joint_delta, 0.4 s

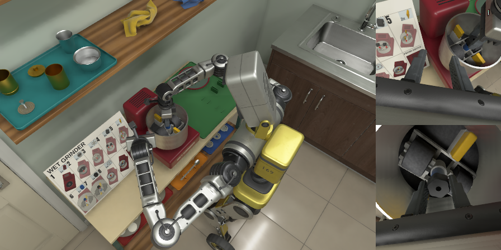R joints 98 1 -96 73 -81 87 29, 457 59 213, 0 1 -100, 68 -73 0, 36. L joints 125 84 -113 123 -74 48 -8, 442 241 325, 55 -54 -64, -70 -71 0, 40. Torso joints 438. Base. Camera -103 670 1348, 33 -47 -82, -81 -58 0

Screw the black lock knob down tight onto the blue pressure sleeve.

R514499478502521488999490 L501500500501500500501500 B500500500
